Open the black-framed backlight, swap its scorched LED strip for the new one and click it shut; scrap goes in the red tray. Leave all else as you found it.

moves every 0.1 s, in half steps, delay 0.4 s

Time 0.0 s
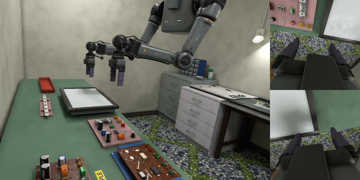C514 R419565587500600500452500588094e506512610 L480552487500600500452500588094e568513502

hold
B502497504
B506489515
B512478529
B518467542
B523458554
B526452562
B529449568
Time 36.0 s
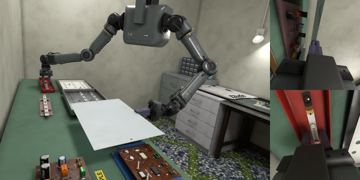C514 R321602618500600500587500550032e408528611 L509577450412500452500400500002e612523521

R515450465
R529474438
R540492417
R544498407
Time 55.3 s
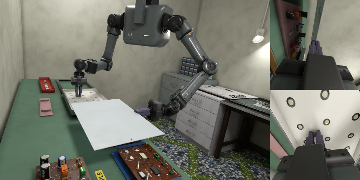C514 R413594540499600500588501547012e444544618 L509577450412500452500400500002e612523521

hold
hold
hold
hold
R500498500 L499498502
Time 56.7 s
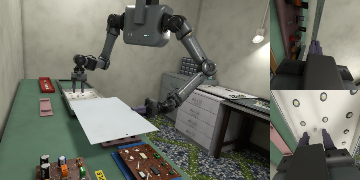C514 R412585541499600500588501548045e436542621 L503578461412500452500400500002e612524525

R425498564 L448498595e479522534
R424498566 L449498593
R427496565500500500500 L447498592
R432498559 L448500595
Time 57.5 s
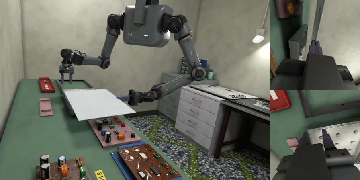C514 R381581568500600500588500547045e436541629 L480578502412500452500400500002e604534543

L450510591e451514545
R500500500 L453512584e450510546
L460512576e454506544
L471510555
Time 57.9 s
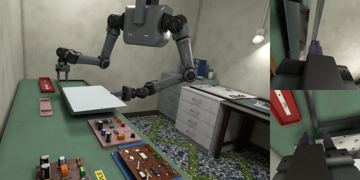C514 R371581577500600500588500548045e435541628 L469578523412500452500400500002e596538555

L482506533499502502500
L493502512
hold
L500498500
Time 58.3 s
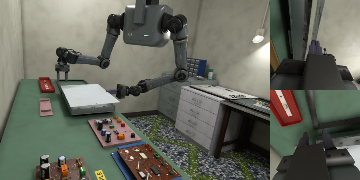C514 R371581577500600500588500547045e435541628 L458581542412500452500400500002e585541565

L500498500
R499500502
R495502508 L500500500
R487504520 L500504500498498503500
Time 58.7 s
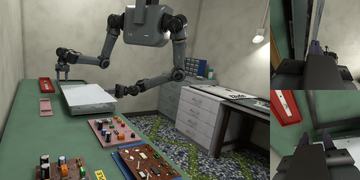C514 R371581577500600500588500547045e435541628 L456582547412500453500400500002e582541567

R476506542 L500506500
R467510564 L500508500
R461514577 L500508500499500502500
R455514583 L500508500
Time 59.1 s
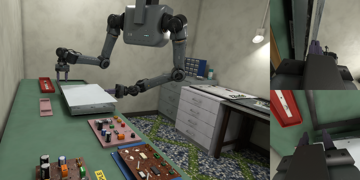C514 R370581578500600500588500547045e436541628 L456582547412500453500400500002e582541567

R452514585 L498508499
R452514588 L498508499
R455516587 L500508500
R455520583 L500508500
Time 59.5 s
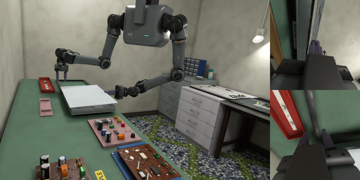C514 R362584593500600500588500547045e437541628 L456584547412500452501400500002e580541568

R463528567 L500506500
R472534549 L498506499
R487540525 L501508498
R496540507 L501508498
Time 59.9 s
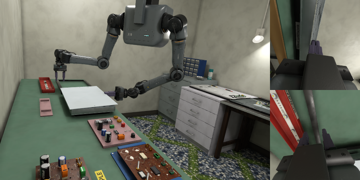C514 R352587612501600499588500547045e436541625 L456587547412500452500400500002e579541568

R500534500 L501508498
R499524497 L500506500
R498510499
hold
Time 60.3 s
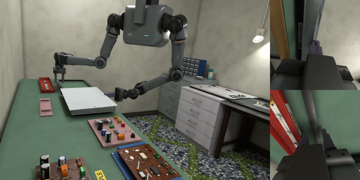C514 R347595621500600499588500548045e432541619 L456588547412499452501400500002e578541569

hold
L500500500500500500500
hold
hold
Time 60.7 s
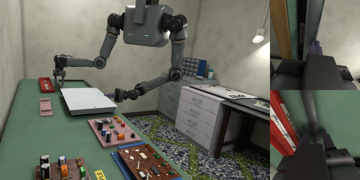C514 R347600621500600500588500547045e432541615 L456590547412499452501400500001e577541569

hold
hold
R499500502 L500498500500500500500
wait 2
R500500500
hold
R500500500500500500460 L500500500500500500515
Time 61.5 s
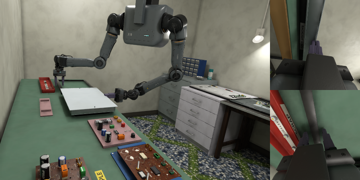C514 R347600621500600500588500547045e432541615 L456589547412500452501400500001e577541569

R500500500500500500460
R500500500500500500460
hold
R500500500500500500470
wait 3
R500494500 L502500501
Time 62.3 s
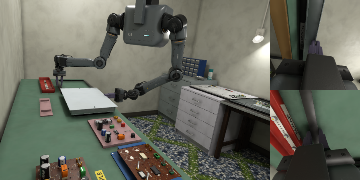C514 R347600621500600500588500547024e432541615 L456590547412500452500400500010e577541569

R500480500 L506500501
R500458500 L513500506
R500430500 L519500512
R508422486 L522500514
R520434461 L524498515501500498500
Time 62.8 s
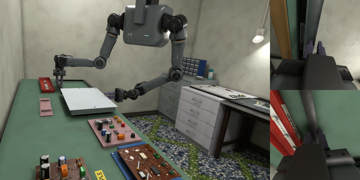C514 R347599621500600500588500547023e432541615 L456589547412500452501400500016e577541569

R532458433e503494537 L522494509500500496500
R542484413 L516490505503500492500
R548498405 L508482503506500490500
R549500403 L504476500507500488500e529494492
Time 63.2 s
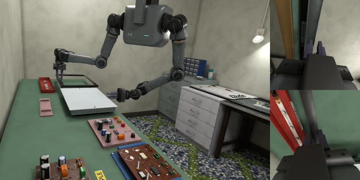C514 R348584619499600500588500547023e432540625 L460589550412500452500400500016e581540570

R548500405 L503472499508500486500e527494491
R548500405 L503470499508500484500e525492497
R546498404 L500470500509500482500e522492499
R546498404 L500470500509500482500
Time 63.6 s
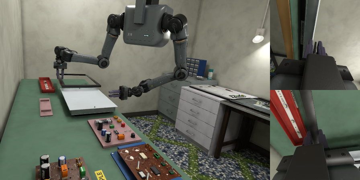C514 R358581600499600500588500547023e434540630 L464586551412507453494400496016e587539570

R547498402 L498470496509500482500
R549500403 L497472493509500482500
R546500404 L495476492510498485500
R546500404 L493480493507498488500
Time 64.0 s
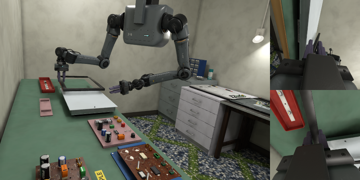C514 R369581579500600500588500547023e435540629 L464580551414522454481402490016e592537569

R546498404 L492484495505500489500
R549498403499498497500 L493486496504500490500
R549498403 L495490497503500495500
R548498405 L497494498502500497500
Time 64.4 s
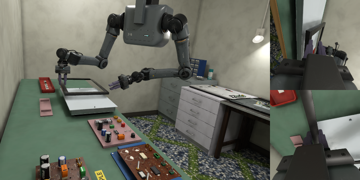C514 R379581557499600500588500547023e432540622 L463574549418536455469407483016e594536571

R547498406
R541500415
R533500431
R523498455
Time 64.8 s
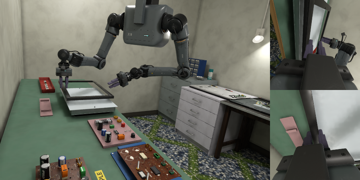C514 R390581536500600500588500548023e430540610 L462571549420542456463409480016e592536573

R512498477
hold
hold
hold
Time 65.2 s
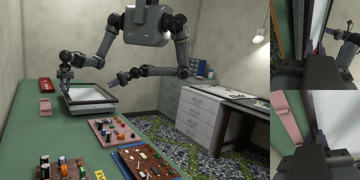C514 R399581518500600500588500548023e431538596 L462571548421542456463409480016e592536573

R500506500 L490510501500500500484
R500514500501502498500 L483520501
R500520500 L480528497
R503522499 L482536491
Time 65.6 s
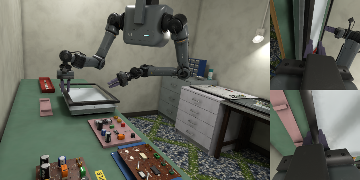C514 R400581517500600500588500548023e432538594 L462571548421542456463409480016e592536573

R502524501 L485538490
R500520500 L488536493
R500514500 L492530497
R500510500 L497526498e493506489
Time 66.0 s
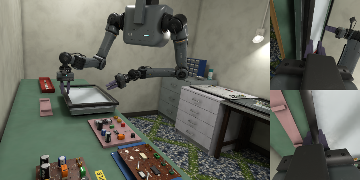C514 R400584517500600500588500547023e434538593 L458576548421542456463409480008e589537573

R500510500 L500520500
R500510500 L500516500
R502514501 L500512500
R502518501 L501510498
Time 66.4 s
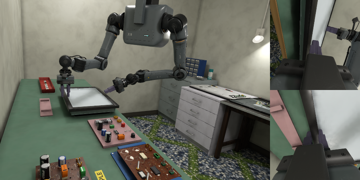C514 R400588517500600500588500547023e437539592 L456584547421542456463409480000e585539572

hold
R502518501
hold
hold
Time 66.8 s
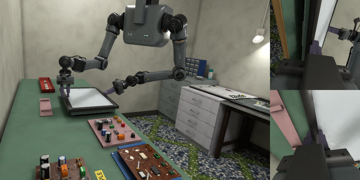C514 R400589516501600500588499547023e437539592 L456586547420542456463409480000e584539570

R500510500 L501500498
R500504500 L501490498
R500500500 L501476498501500498500
R500496500 L500466500
L500476500
hold
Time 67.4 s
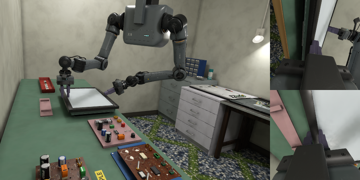C514 R400589517501600500588499548023e437539592 L456586547420542456463409480000e584540570

hold
hold
R500496500500500500527 L500500500500500500530
hold
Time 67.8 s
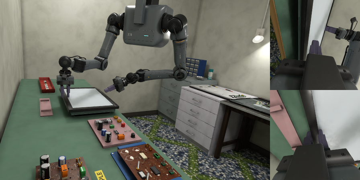C514 R400589517501600500588499548023e437539592 L456581547421542457463409480000e585539571

hold
hold
hold
hold
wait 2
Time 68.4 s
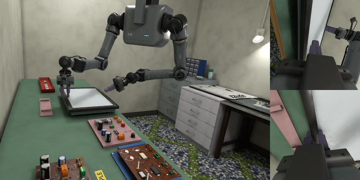C514 R400589516501600500588499548030e437539592 L456581547421542457463409480000e585539571

hold
hold
R500494500 L503498499
R499482502 L507492497
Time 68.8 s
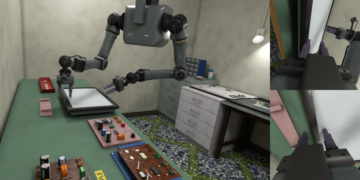C514 R400588517501600500588499548050e437539592 L456581547421542457463409480030e585539571

R496462507498500503500 L515480495
R492440514496500507500 L526466493
R486428527494500513500 L536454487
R480424539490500520500 L546444484
R479430546489500521500e440482573 L546444484e547484485
R482440541490500520500e446480563 L539450487
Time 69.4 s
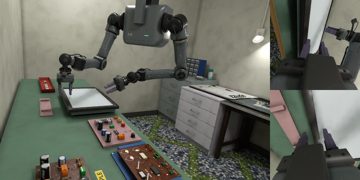C514 R399584517500600499588501548050e434539594 L458579546421542457463409480030e587538571

R485454528490500515500e461482547 L528462489
R491472518495500508500e478488528 L520476491
R495486511500500504500 L510488495
R498496503 L504496498
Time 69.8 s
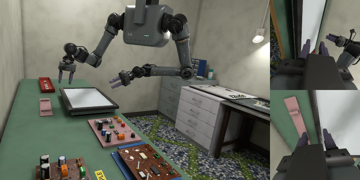C514 R395568525486599492587516547050e421536608 L467567543421543457462410480030e598535569

hold
hold
hold
hold
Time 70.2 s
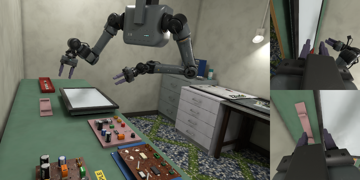C514 R393560530478597488585525546050e415533615 L472561541421543457463409480030e602533568

hold
hold
hold
hold
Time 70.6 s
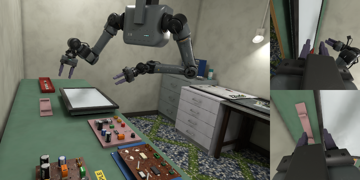C514 R393560530478597488585525546050e415533615 L472561541421542457463409480030e603533568

hold
hold
hold
hold
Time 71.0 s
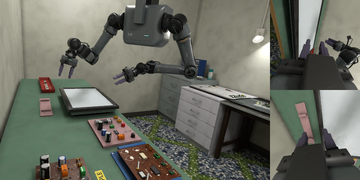C514 R393560530478597488585525546050e415533615 L472561541421542457463409480030e603533568

done
